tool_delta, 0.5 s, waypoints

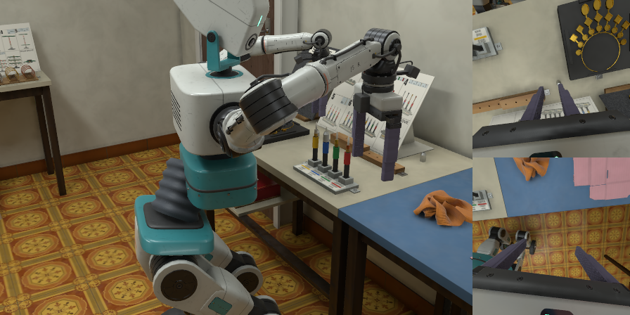R 288 475 1092, 0 100 0, 25 0 -97, 128. L 284 603 1859, -1 100 -1, -41 0 91, 37. Base. Camera 718, -1 39 92, 100 2 0

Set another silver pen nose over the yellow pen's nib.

R500500500 L486526558499499472500 B500500500
